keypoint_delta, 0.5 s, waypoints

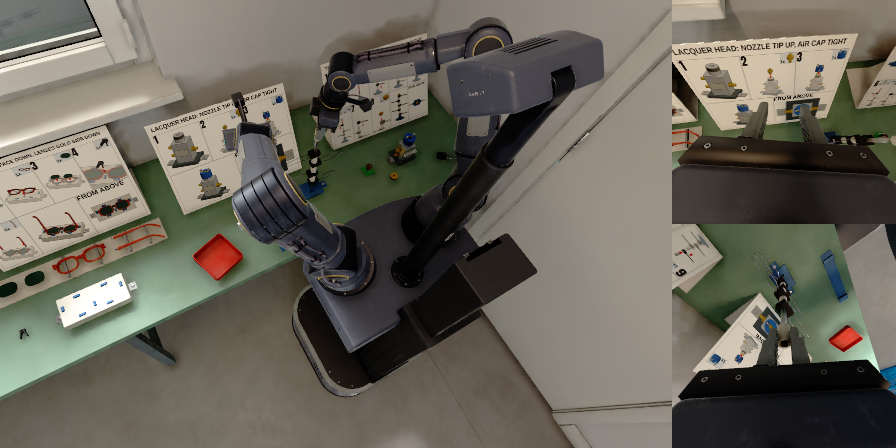R 58 915 739, -17 99 0, 1 0 -100, 15. L -140 893 697, -21 74 64, 95 0 31, 42. Base. Camera 1949, 10 89 45, 99 -11 0

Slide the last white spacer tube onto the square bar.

R499547501500501484500501514 L500500500 B500500500
